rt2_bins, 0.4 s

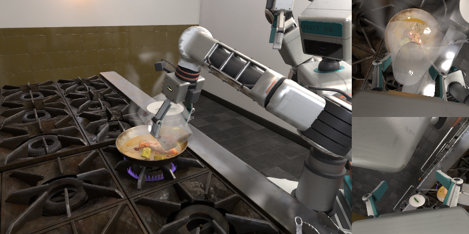R 339 54 327, 0 0 -100, 0 100 0, 144. L 635 406 118, 27 -15 -95, -52 -85 -1, 108. Camera 459 1070 465, 21 -89 -41, -97 -24 3

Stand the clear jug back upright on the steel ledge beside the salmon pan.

0 128 128 128 128 128 128 0 127 128 129 127 127 128 80
